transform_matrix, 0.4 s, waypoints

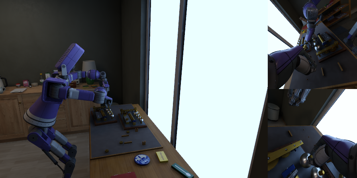R 480 152 104, 2 1 -100, 87 49 2, 6, tips 16 32 124, 16 61 125, 7 45 63, -10 43 56. L 475 368 188, 0 1 -100, -25 97 1, 0, tips 15 -41 124, 23 -50 125, 6 -50 125, -10 -41 61. Base. Camera 317 -1503 748, 25 93 -27, 97 -26 0
right matrix: -0.488 0.873 0.021 0.480 0.873 0.488 0.005 0.152 -0.005 0.021 -1.000 0.104; gripper: 0.006; thumb: 0.016 0.032 0.124; index: 0.016 0.061 0.125; middle: 0.007 0.045 0.063; ring: -0.010 0.043 0.056
left matrix: -0.969 -0.247 -0.002 0.475 -0.247 0.969 0.007 0.368 0.001 0.008 -1.000 0.188; gripper: 0.000; thumb: 0.015 -0.041 0.124; index: 0.023 -0.050 0.125; middle: 0.006 -0.050 0.125; ring: -0.010 -0.041 0.061
base: 0.000 0.000 0.000

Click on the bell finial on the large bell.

right matrix: -0.502 0.865 0.021 0.480 0.865 0.502 0.006 0.134 -0.005 0.021 -1.000 0.130; gripper: 0.019; thumb: 0.015 0.021 0.124; index: 0.015 0.073 0.125; middle: 0.007 0.043 0.072; ring: -0.010 0.041 0.063
left matrix: -0.935 -0.356 0.003 0.476 -0.356 0.935 -0.003 0.274 -0.002 -0.004 -1.000 0.166; thumb: 0.015 -0.045 0.123; index: 0.023 -0.048 0.124; middle: 0.006 -0.048 0.124
